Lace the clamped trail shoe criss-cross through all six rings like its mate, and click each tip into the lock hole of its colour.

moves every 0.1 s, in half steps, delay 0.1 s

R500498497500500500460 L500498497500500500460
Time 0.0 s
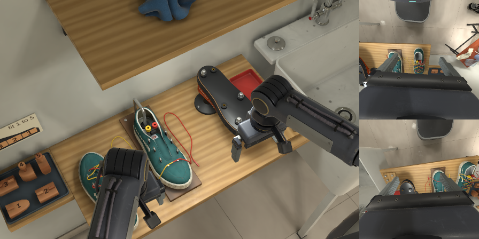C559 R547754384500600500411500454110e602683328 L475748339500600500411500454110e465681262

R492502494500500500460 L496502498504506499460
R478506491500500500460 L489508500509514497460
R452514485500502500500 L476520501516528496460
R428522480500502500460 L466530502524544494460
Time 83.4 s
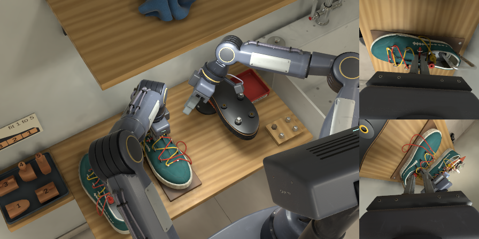C559 R505787434451582471480457412022e608733426 L481809423500600500449500586004e467712356

R500498497490516496500
L497498497
hold
hold
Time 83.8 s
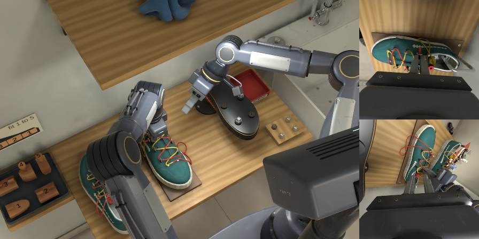C559 R505786434451582470465450421022e608730425 L480809423500600500449500586007e466712355

hold
hold
L494500494
L488502490
L479504484
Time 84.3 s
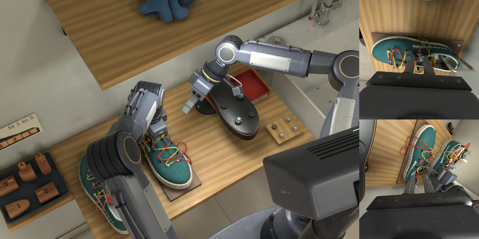C559 R505787434451582470465450421022e608730425 L479809422500600500449500586022e466712355

L474506481
L476504484
L483502488
hold
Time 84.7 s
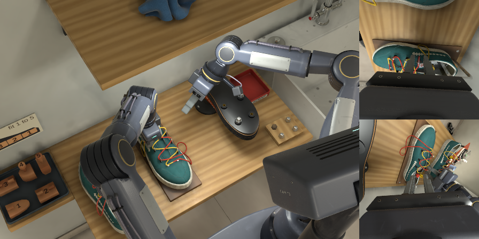C559 R505787434451582470465450421022e608731425 L475811419500600500449500586022e463711353

hold
L500498497
hold
L500498497501500501478
hold
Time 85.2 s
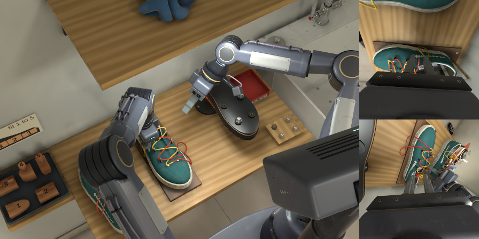C559 R505787434451582470465450421022e608731425 L474811419500600500449500586022e462711352

hold
hold
hold
hold
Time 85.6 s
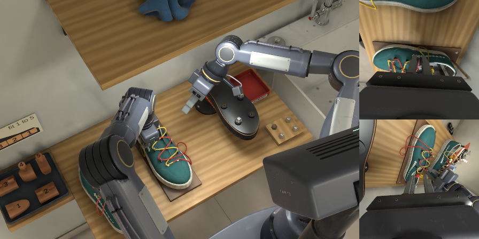C559 R505787434451582470465450421022e608731425 L474811419500600500449500586012e463711352

R500500497500502500500 L500500497
R500500497494510497500 L494500494
R500498497486520491500 L483498488
R499498499476536487500 L467494477
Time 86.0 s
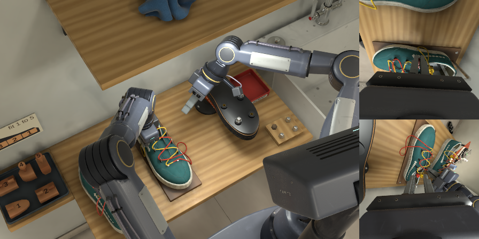C559 R505787434450582471462449423022e608730425 L473811419500600500449500586004e462711352

R499498499468552481500e493486496 L451488469
R500498497461562479500 L440480463501498499500
R500498497458566476500 L442474462503500494500
R500498497458566476500 L460466472507500485500
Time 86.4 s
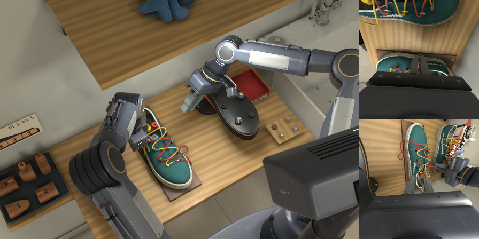C559 R505787434450581469434442453022e607727424 L464809413500600501448499586004e458708346

R500498497457564478500 L486462488516500474500
R500498497457564478500 L515464507524500461500
R499498499458564476506e492482491 L540468522529500453500
R492496494458564479500 L556476532531500448500
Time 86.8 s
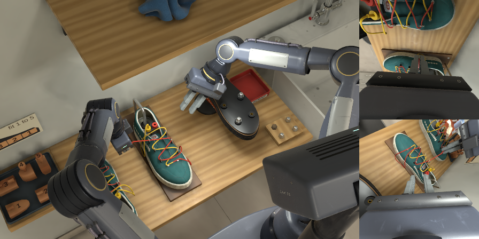C559 R505787434449580468415449509022e605721421 L460802411518598511449500586004e449707335

R482498490457562481500 L560484534529500453500
R462498481455556485500 L547490529524500464500
R441496473454550489500 L532494519515500475500
R429494469453546495500 L520496509509500486500
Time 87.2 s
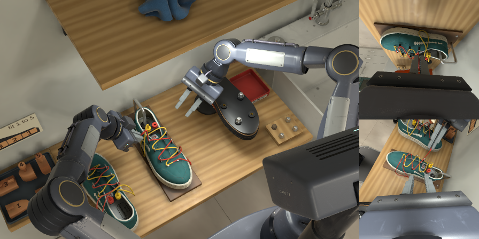C559 R500786432445577466424472559028e601718420 L471798417548583529448500586004e439715330

R429494469459540498500
R445496475470530498500e473516512
R462496481479520498500
R478502488489510500500
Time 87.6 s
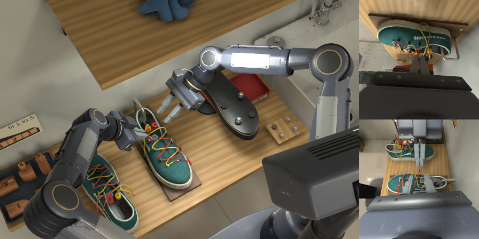C559 R486786426437568462445496583028e593720423 L473798419553578532448500586004e437717329

R486508488
R485516487
R481522485501500501500
R482520487
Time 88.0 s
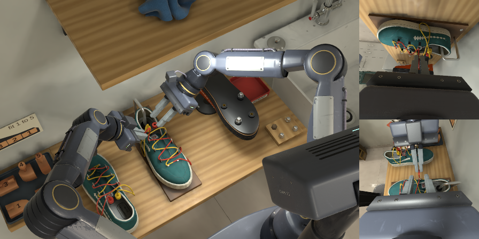C559 R482788424436566461448501586028e590722424 L474798419553579532448500586004e437717329

R488512490
R494504494
hold
R501500499
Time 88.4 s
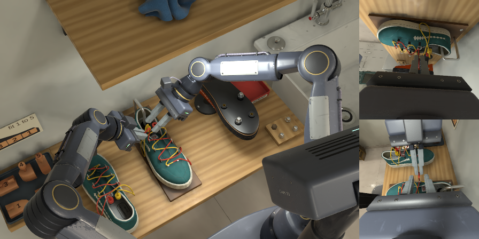C559 R479791422436566461448500586028e587723425 L473798419553579532448500586004e437717329

hold
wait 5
R497500497
R493504493
R490510490
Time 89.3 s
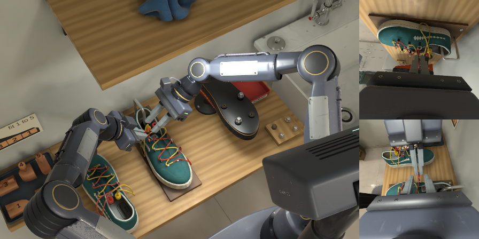C559 R478791422436566461448500586028e587723425 L473798419553579532448500586004e437717329

R488514487501500499500
R489512491
R492506494
R497502497
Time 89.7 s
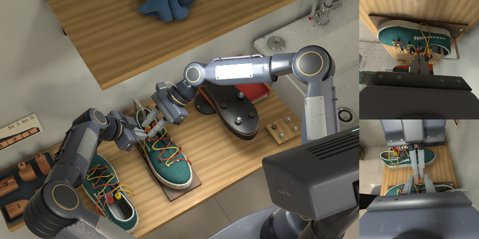C559 R475794420436567462449500586028e584724425 L473798419553579532448500586004e437717329

hold
hold
R501498499500500500472
hold
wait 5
